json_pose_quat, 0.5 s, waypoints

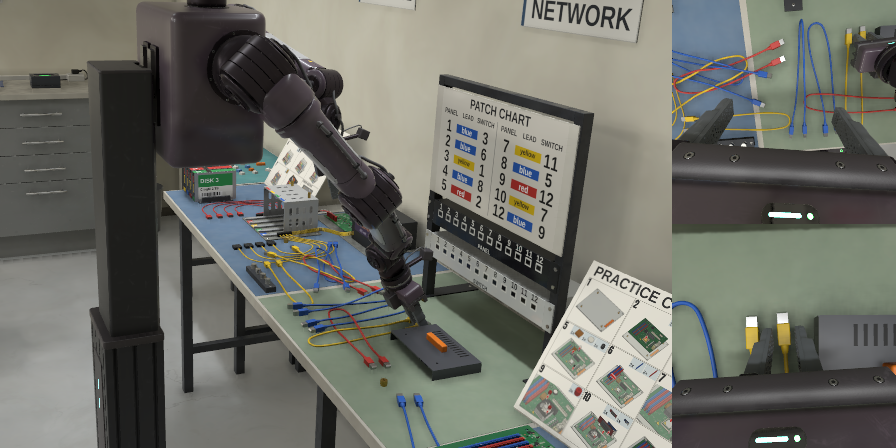R 554 -15 16, 49 -3 -87, 3 -100 5, 23. L 444 198 258, 25 -5 -97, -18 -98 0, 110. Base. Camera -375 -1443 805, 42 85 -31, 90 -43 4
{"right": {"position": [0.554, -0.015, 0.016], "rotation": [0.021, 0.968, 0.019, 0.251], "gripper": 0.023}, "left": {"position": [0.444, 0.198, 0.258], "rotation": [0.013, 0.988, -0.088, 0.127], "gripper": 0.110}, "base": [0.000, 0.000, 0.000]}

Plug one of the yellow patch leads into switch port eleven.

{"right": {"position": [0.553, -0.015, 0.015], "rotation": [0.021, 0.968, 0.019, 0.250], "gripper": 0.002}, "left": {"position": [0.445, 0.199, 0.258], "rotation": [0.013, 0.988, -0.088, 0.126]}}
